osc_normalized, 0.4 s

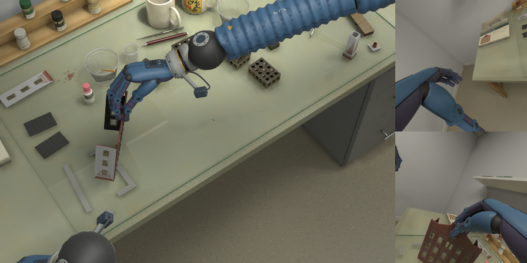R 887 -405 208, 42 47 -77, 84 11 53, 0, tips 15 33 144, 23 49 143, 6 47 142, -11 45 137. L 908 32 263, 0 0 -100, -100 0 0, 116, tips 15 27 139, 23 -111 142, 6 -111 142, -10 -112 137. Camera 570 402 1410, 10 -54 -83, -99 -17 -1

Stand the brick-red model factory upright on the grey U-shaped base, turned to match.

[0.078, 0.026, -0.045, -0.046, 0.078, 0.615, 1.00, 0.000, 0.000, 0.000, 0.000, 0.000, 0.000, 0.000, 0.000, 0.000, 0.000, 0.000, 0.000, 0.002, -0.002, -0.001, 0.000, 0.000, 0.000, -1.00, 0.000, 0.000, 0.000, 0.000, 0.000, 0.000, 0.000, 0.000, 0.000, 0.000, 0.000, 0.000]
